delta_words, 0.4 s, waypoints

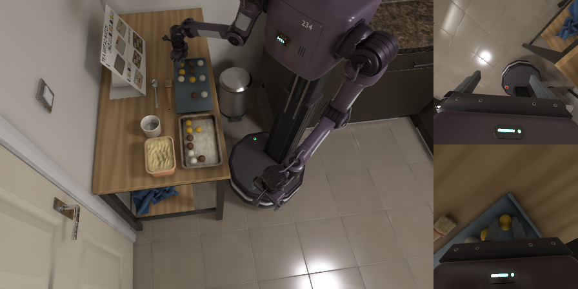R -194 1191 1185, 0 100 0, 45 0 89, 27. L 201 1103 373, 1 100 0, -68 0 73, 110. Base. Camera 2014, 1 87 49, 100 -1 0

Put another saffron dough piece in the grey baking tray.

R right 2 up 38 near 11 tipaway 0 close 2 L right 0
